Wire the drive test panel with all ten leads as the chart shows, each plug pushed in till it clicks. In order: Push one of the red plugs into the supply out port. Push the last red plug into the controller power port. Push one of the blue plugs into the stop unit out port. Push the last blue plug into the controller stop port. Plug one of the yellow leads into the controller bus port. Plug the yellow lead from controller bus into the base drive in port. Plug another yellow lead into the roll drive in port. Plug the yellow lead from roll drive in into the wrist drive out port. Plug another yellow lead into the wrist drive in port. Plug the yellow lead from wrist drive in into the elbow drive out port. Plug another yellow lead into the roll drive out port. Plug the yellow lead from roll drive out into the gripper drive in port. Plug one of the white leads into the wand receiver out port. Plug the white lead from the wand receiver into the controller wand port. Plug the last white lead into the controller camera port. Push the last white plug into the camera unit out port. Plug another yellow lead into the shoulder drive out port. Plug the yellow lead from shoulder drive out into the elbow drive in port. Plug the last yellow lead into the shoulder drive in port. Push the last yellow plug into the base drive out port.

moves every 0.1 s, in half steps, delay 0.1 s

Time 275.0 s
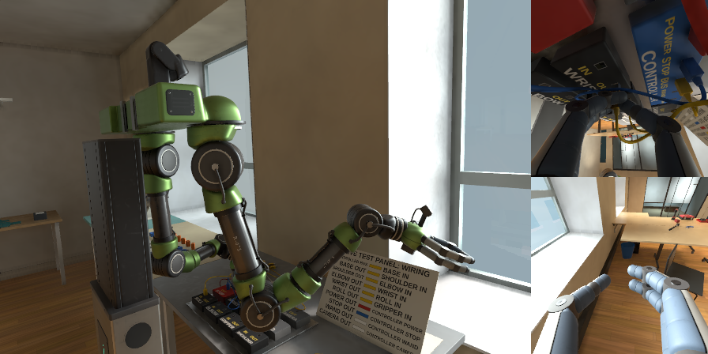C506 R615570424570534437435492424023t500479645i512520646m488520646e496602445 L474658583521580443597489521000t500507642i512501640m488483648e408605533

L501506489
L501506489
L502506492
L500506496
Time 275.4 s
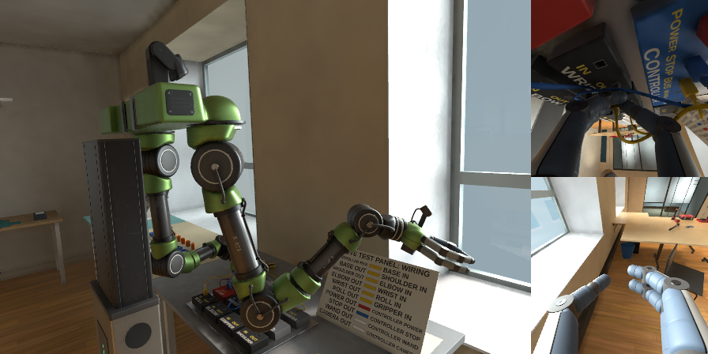C506 R615570424570534437435492424023t500479645i512520646m488520646e496602445 L474659581521580443597490521000t500507642i512501640m488483648e407605533

hold
L497504501
hold
hold
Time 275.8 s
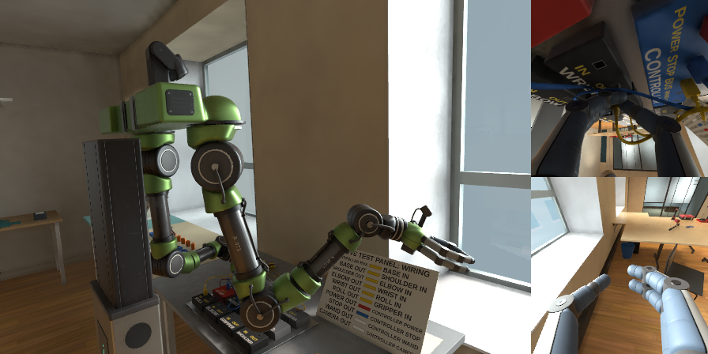C506 R615570424570534437435492424023t500479645i512520646m488520646e496602445 L474660581521580443597490521000t500507642i512501640m488483648e407605532

hold
L500504500
L500512500
L500520500
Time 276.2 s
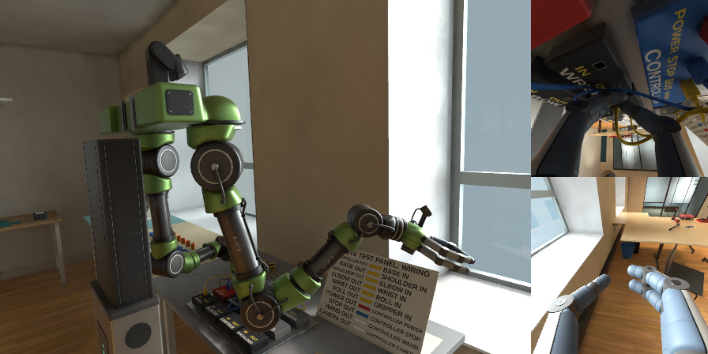C506 R615570424570534437435492424023t500479645i512520646m488520646e496602445 L474660581521579443597490521000t500507642i512501640m488483648e407605533

L499522497
L499524497
L499520497
L497518496
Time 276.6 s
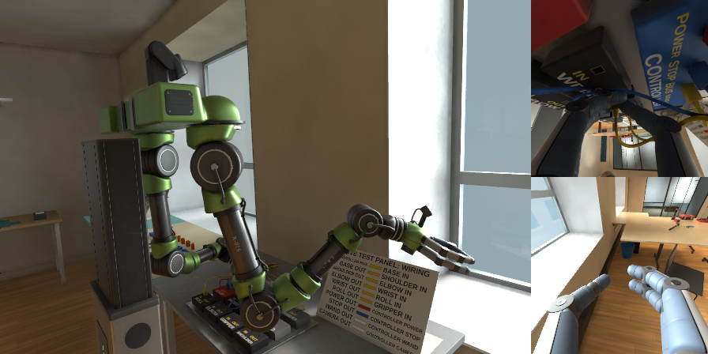C506 R615570424570534437435492424023t500479645i512520646m488520646e496602445 L475662581521579443597490521000t500506641i512501640m488483648e408605533

hold
L497516496
hold
L497516496
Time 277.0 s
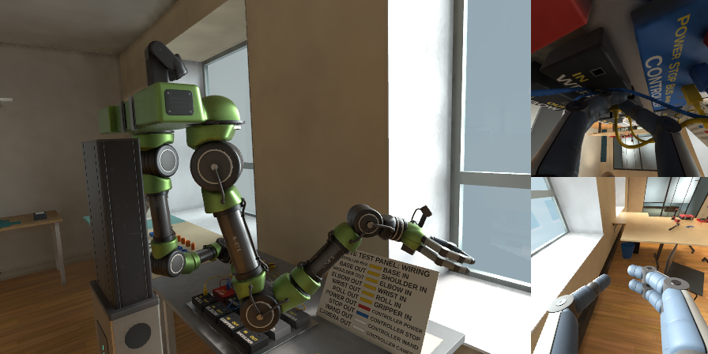C506 R615570424570534437435492424023t500479645i512520646m488520646e496602445 L475662581521579443597489521000t500506641i512501640m488483648e408605534

hold
hold
L499494497500500500500
L500488496
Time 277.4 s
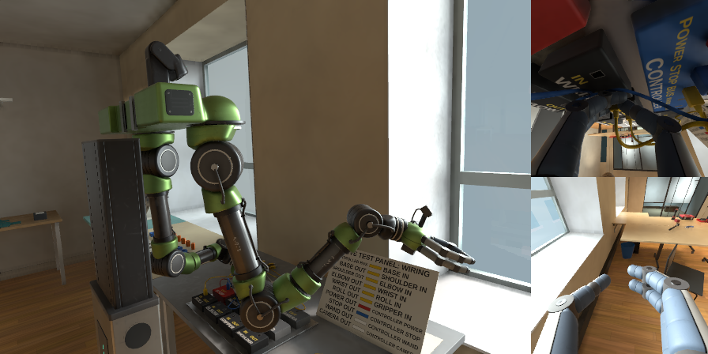C506 R615570424570534437435492424023t500479645i512520646m488520646e496602445 L475663581521579443597490521000t500506641i512501640m488483648e408605534

L500484496
L500480496
L497476496
L498474499
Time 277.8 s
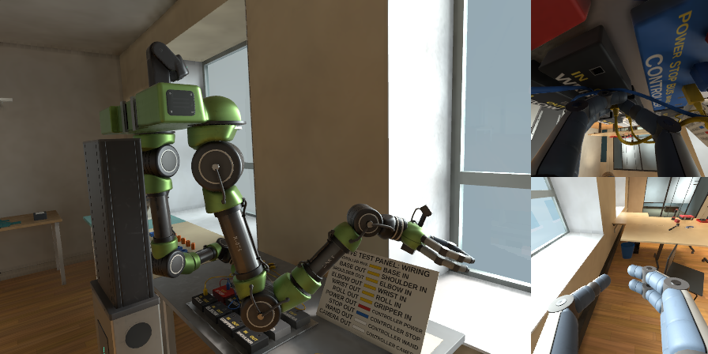C506 R615570425570534437435492424023t500479645i512520646m488520646e497602445 L475662581521579443597490521000t500506642i512501640m488483648e408605533

L498474499
L498478499
L499484497
L503486493
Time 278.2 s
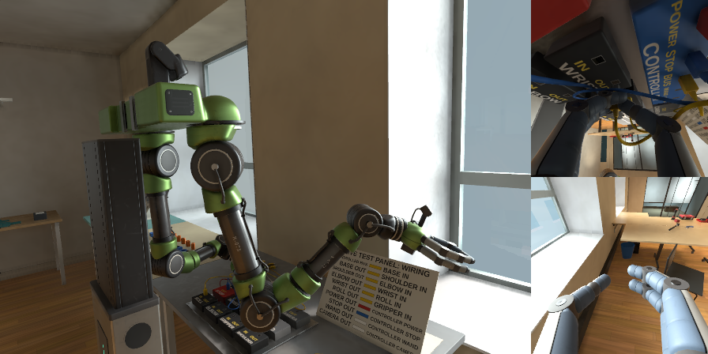C506 R615570424570534437435492424023t500479645i512520646m488520646e496602445 L475658580521579443597490521000t500506641i512501640m488483648e407605532

L509488486
L515490478
L515494476
L515496478
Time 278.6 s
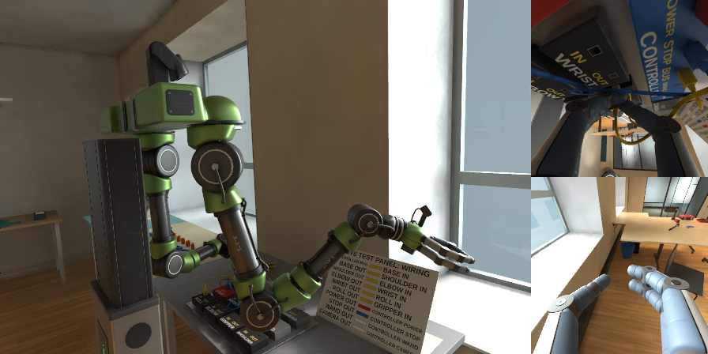C506 R615570424570534437435492424023t500479645i512520646m488520646e496602445 L477656579521579443597490521000t500506641i512501640m488483648e407605531

hold
L503498493
hold
hold
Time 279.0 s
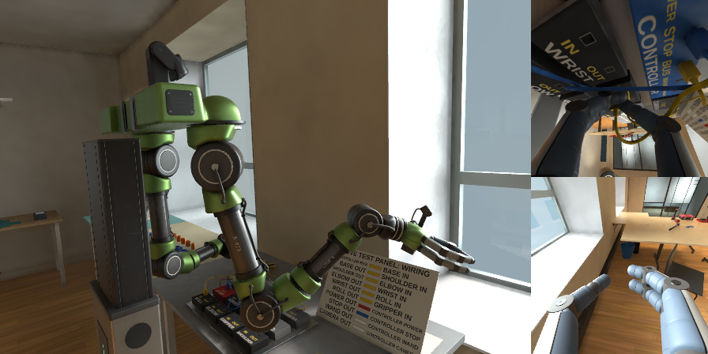C506 R615570424570534437435492424023t500479645i512520646m488520646e496602445 L478656576521579443597490521000t500506641i512501640m488483648e406605530

L498504499
L497508501
L494512504
L490512511
L485508517
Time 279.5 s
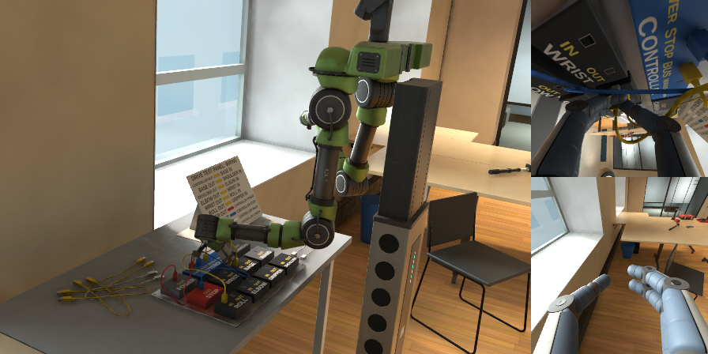C517 R566627875530534589595492471023t500479645i512520646m488520646e594659758 L481713689544579542442490581000t500506641i512501640m488483648e551661641

L487504474
L489500475
L491500478
hold
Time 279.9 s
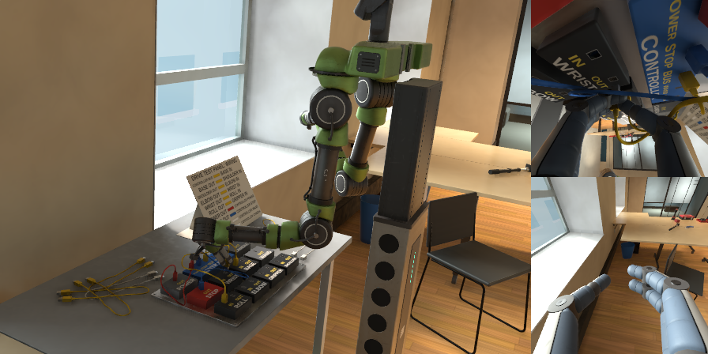C517 R566627875530534589595492471023t500479645i512520646m488520646e594659758 L479715686544579542442490581000t500506641i512501640m488483648e550661641

hold
hold
L500498497
hold
hold
